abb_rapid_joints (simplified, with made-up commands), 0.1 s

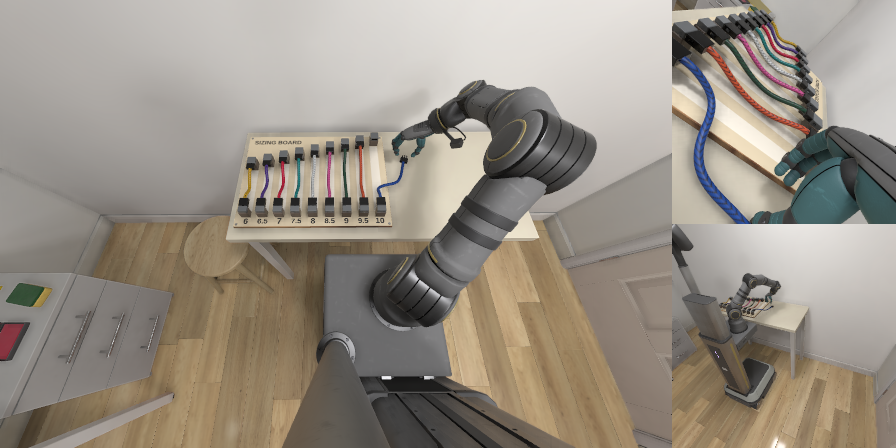R joints 40 35 24 89 26 66 -109, 488 -60 868, -1 1 -100, 22 98 0, 36, tips 12 15 104, 17 64 105, 3 64 105. Torso joints 466. Base. Head 0 66. Camera 0 158 1415, 41 0 -91, 0 -100 0
MoveAbsJ [39.7,34.6,23.9,89.2,25.9,66.2,-108.5], v10, fine, tool0;
g_MoveTo 36.0;
Set_thumb [12.2,15.0,104.1];
Set_index [17.3,63.6,105.0];
Set_middle [3.1,63.6,105.2];
Set_torso [466.1];
Set_base [0.0,0.0,0.0];
Set_head [-0.1,65.8];

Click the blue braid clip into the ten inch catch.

MoveAbsJ [37.9,40.4,22.4,80.5,24.9,66.5,-105.2], v400, fine, tool0;
g_MoveTo 35.9;
Set_thumb [12.4,15.1,104.1];
Set_index [17.2,63.1,105.0];
Set_middle [3.1,63.6,105.3];
